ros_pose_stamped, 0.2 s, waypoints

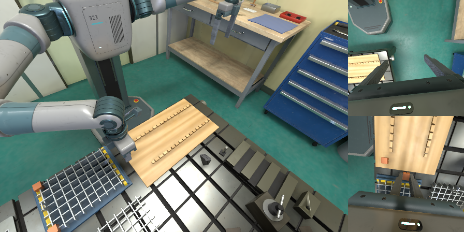R 616 -262 83, -1 0 -100, 100 -4 -1, 23. L 480 449 300, 0 0 -100, 0 100 0, 128. Base. Camera 907 -340 662, -42 48 -77, 69 72 8
right_pose: {position: {x: 0.6160, y: -0.2622, z: 0.0826}, orientation: {x: -0.720, y: -0.694, z: 0.002, w: 0.003}}
right_gripper: {position: 0.0231}
left_pose: {position: {x: 0.4801, y: 0.4493, z: 0.2999}, orientation: {x: 0.000, y: -1.000, z: 0.000, w: 0.001}}
left_gripper: {position: 0.1280}
base: {forward: 0.0000, left: 0.0000, turn_left: 0.000}

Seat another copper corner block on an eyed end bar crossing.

right_pose: {position: {x: 0.6570, y: -0.3119, z: 0.0829}, orientation: {x: -0.720, y: -0.694, z: 0.001, w: 0.001}}
right_gripper: {position: 0.0001}
left_pose: {position: {x: 0.4802, y: 0.4491, z: 0.3000}, orientation: {x: 0.000, y: -1.000, z: 0.000, w: 0.001}}
